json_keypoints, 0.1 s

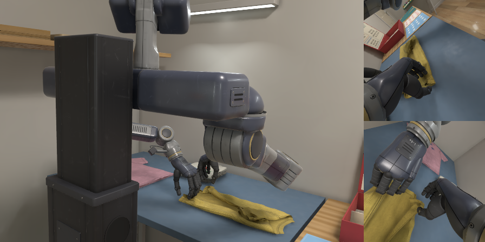R 531 126 63, 0 0 -100, 7 100 0, 36, tips 15 22 124, 21 73 125, 4 72 125, -12 73 121, -28 75 109. L 411 151 29, 0 -4 -100, 0 100 -4, 36, tips 15 -21 124, 21 -72 126, 4 -72 125, -12 -73 122, -28 -75 110. Base. Camera -490 -507 484, 79 60 -16, 61 -79 4
{"right": {"points": [531.5, 125.5, 183.5, 529.4, 97.7, 63.5, 533.1, 153.4, 63.5], "thumb": [15.0, 21.6, 124.3], "index": [20.9, 72.5, 125.3], "middle": [4.0, 72.4, 125.1], "ring": [-12.3, 73.1, 121.3], "little": [-27.9, 74.6, 108.9]}, "left": {"points": [410.9, 155.0, 149.3, 410.5, 178.4, 28.3, 410.7, 122.6, 30.4], "thumb": [14.8, -21.5, 124.4], "index": [20.9, -72.3, 125.5], "middle": [4.1, -72.3, 125.2], "ring": [-12.5, -72.9, 121.7], "little": [-27.7, -74.7, 109.5]}, "base": [0.0, 0.0, 0.000]}

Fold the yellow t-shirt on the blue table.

{"right": {"points": [532.2, 128.8, 165.7, 531.3, 100.8, 45.7, 532.5, 156.6, 45.6], "thumb": [15.2, 21.5, 124.3], "index": [20.9, 72.6, 125.3], "middle": [4.0, 72.4, 125.0], "ring": [-12.3, 73.2, 121.3], "little": [-27.8, 74.8, 108.9]}, "left": {"points": [410.6, 156.1, 144.6, 410.6, 178.5, 23.4, 410.9, 122.8, 26.0], "thumb": [15.0, -21.4, 124.4], "index": [20.8, -72.4, 125.5], "middle": [4.2, -72.3, 125.2], "little": [-27.7, -74.9, 109.5]}, "base": [-0.1, 0.0, 0.000]}
